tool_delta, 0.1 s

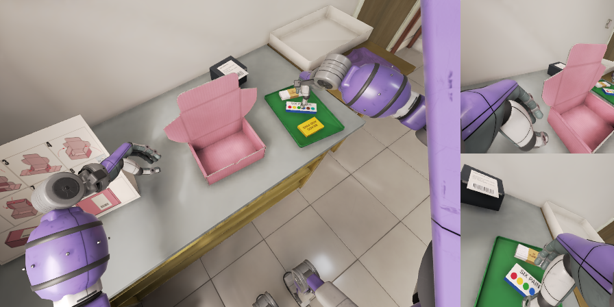R 227 569 548, 0 100 0, 1 0 100, 57, tips 15 11 124, 21 83 126, 4 83 125, -13 83 122. L -236 502 261, 63 77 14, 23 0 -97, 24, tips 15 -27 124, 21 -66 126, 4 -66 126, -13 -66 122. Base. Camera 1453, -5 87 49, 100 6 0

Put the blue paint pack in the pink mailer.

R483515501499500514501t500500500i500500500m500500500r500500500 L500500500500500500499t500500500i500500500m500500500r500500500 B500500500
